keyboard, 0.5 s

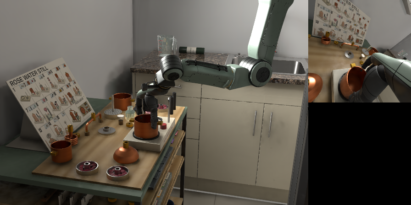R -25 537 1323, -2 100 1, -52 -2 86, 57, tips 19 5 149, 19 107 150, 8 53 76, -14 51 67. Base. Camera 1504, 0 33 94, 100 -1 0

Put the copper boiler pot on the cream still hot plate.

> f8 w1 x15 thumb -2 -10 3 index -1 10 3 ring 0 1 0
